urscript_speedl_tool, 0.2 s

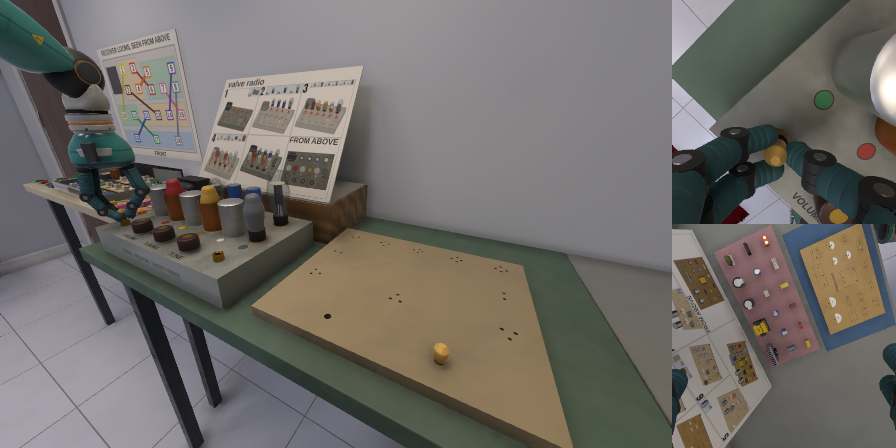R 383 -98 -241, 0 100 1, -66 -1 75, 126, tips 0 -75 146, 12 74 147, -12 74 147. L -418 167 459, 0 100 1, 95 -1 30, 1, tips 0 9 144, 12 -12 147, -12 -7 145. Base. Head 49 23. Camera 235, 0 39 92, 100 0 0

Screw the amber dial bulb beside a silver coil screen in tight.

speedl(in_tool([0.000, 0.000, 0.000, 0.00, 0.00, 0.00]), a=5) # right
rq_move(0) # right
set_thumb([0.000, 0.000, 0.000]) # right
set_index([0.000, 0.000, 0.000]) # right
set_middle([0.000, 0.000, 0.000]) # right
speedl(in_tool([0.000, 0.000, 0.000, 0.00, 0.00, 0.00]), a=5) # left
rq_move(218) # left
set_thumb([0.000, 0.079, 0.020]) # left
set_index([0.000, -0.065, 0.014]) # left
set_middle([0.000, -0.057, 0.015]) # left
set_base([0.000, 0.000, 0.00])
set_head([0.00, 0.00])
